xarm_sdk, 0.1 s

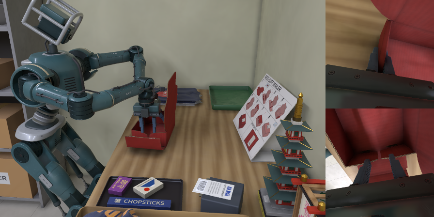R 505 -106 80, 4 1 -100, 100 2 4, 43. L 528 137 38, 60 1 -80, 1 -100 -1, 8. Base. Camera 808 -1247 617, -19 92 -35, 98 20 -1
right.set_servo_cartesian([504.8, -105.6, 80.2, 177.9, -0.6, 91.4])
right.set_gripper_position(330)
left.set_servo_cartesian([528.4, 137.2, 38.1, -179.6, -37.0, 0.4])
left.set_gripper_position(65)
base.move(0.0, 0.0, 0.0)

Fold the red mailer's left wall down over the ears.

right.set_servo_cartesian([503.9, -107.3, 69.4, 178.0, -0.2, 91.6])
right.set_gripper_position(335)
left.set_servo_cartesian([529.6, 137.2, 24.1, -180.2, -37.2, 1.1])
left.set_gripper_position(46)
base.move(0.0, -0.1, 0.0)
